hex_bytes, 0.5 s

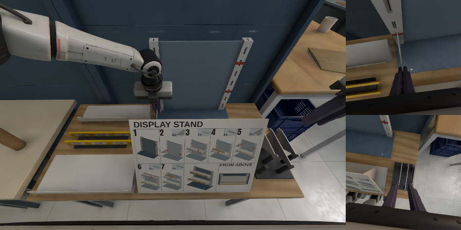R 404 313 235, 0 98 17, 100 -1 1, 28. L -68 463 400, 0 98 17, 100 0 1, 3. Base. Head 0 51. Camera 592, 0 78 63, 100 0 0

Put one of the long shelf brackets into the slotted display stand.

800800800800800800C797F17FC893800800800FFB800800800800800
